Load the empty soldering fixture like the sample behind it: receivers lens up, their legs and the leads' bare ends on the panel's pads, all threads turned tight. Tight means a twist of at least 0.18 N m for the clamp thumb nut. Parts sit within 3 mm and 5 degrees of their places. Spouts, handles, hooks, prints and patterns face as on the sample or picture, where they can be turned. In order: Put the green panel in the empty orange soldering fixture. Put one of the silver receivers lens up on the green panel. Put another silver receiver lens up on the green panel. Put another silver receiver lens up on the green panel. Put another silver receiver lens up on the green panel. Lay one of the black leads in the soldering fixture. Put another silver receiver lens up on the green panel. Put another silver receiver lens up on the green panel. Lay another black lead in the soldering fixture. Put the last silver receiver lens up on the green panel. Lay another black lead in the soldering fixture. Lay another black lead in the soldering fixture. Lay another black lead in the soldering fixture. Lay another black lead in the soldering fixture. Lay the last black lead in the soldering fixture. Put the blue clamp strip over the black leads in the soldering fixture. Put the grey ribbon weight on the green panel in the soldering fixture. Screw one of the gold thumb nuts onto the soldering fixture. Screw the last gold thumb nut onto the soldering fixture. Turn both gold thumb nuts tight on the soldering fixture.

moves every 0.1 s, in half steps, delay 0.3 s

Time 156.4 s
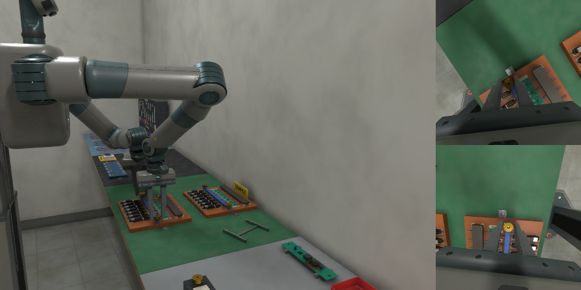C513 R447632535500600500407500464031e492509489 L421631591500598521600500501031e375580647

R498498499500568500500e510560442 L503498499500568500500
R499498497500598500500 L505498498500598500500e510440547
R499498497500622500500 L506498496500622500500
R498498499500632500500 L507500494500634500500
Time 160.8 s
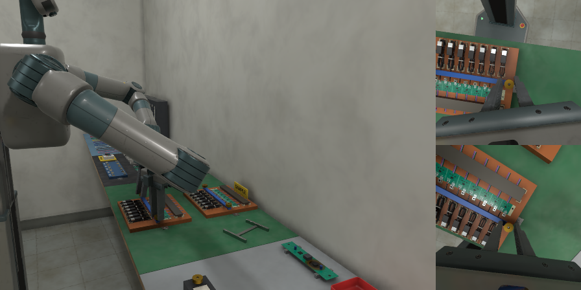C513 R447632535500600500577500437031e480561457 L420631588486598485426500567031e392530666

R499498497499396502500 L507498498501374498500
R499498497500396500500 L506498500501374498500
R498498499500394500500 L506498502498374499500e459554495
R498498499500394500500e519454522 L505498504499374497500
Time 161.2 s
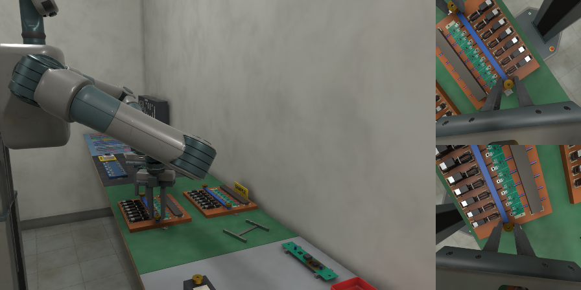C513 R447632535500600500600500507031e485551461 L421631588503598480401500484031e378539671

R498498499500394500500 L505498504501374498500
R499498497500394500500 L503498503501372498500
R499498497499390502500 L500498504500368500500e501572464
R499498497499386502500 L500500506500364500500
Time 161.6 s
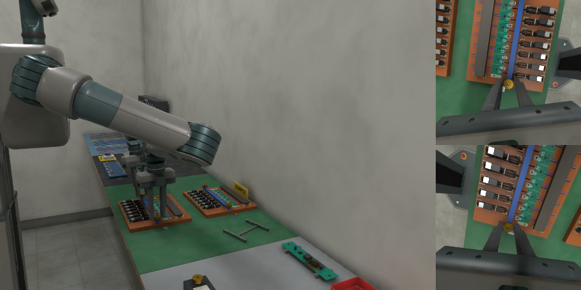C513 R447632535500600500580500559031e488545464 L422631589515598486433500426031e372546670

R501498498500384500500e514444531 L500498506501360498500
R499500497500382500500 L495500507503358499500
R499498497500380500500 L493498506503356499500e519576439
R498498499500382500500 L492498505502358501500
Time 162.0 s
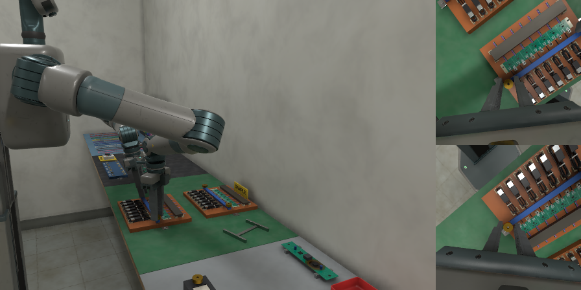C513 R447632535500600500526500597031e490537468 L423631590520598501507500400031e371559664

R498498499500392500500 L492498503501364498500
R498498499500408500500 L491498501502380501500e506556446
R499498497500434500500 L491500501503408499500e512530468
R499498497500458500500 L494498500503440499500e518506488
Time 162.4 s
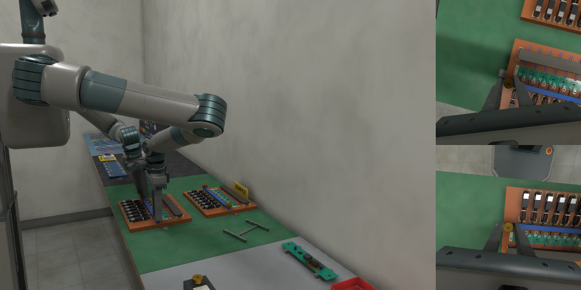C513 R447632535500600500454500589031e492528474 L422631591512598516581500441031e374573654

L496498499503470499500
L499498497500488500500
R498498499
hold
